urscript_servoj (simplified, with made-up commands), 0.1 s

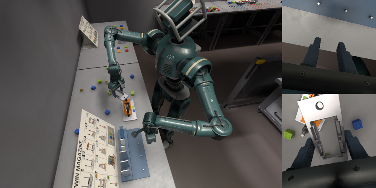R joints 108 25 -114 103 -77 71 -38, 433 -80 195, 0 0 -100, 94 34 0, 58. L joints 72 65 -79 110 81 -87 -155, 421 303 147, 0 0 -100, -34 -94 0, 32. Torso joints 500. Base. Camera 626 581 919, -34 -58 -74, -86 51 -1
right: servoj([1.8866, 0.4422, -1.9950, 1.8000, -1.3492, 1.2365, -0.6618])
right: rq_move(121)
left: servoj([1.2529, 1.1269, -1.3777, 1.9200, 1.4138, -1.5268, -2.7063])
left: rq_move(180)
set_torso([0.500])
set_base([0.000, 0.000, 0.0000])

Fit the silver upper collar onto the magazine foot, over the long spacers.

right: servoj([1.9087, 0.3448, -1.9890, 1.8498, -1.3319, 1.1996, -0.1966])
right: rq_move(142)
left: servoj([1.2541, 1.1277, -1.3768, 1.9213, 1.4152, -1.5284, -2.7060])
set_torso([0.499])
set_base([0.000, 0.000, -0.0002])
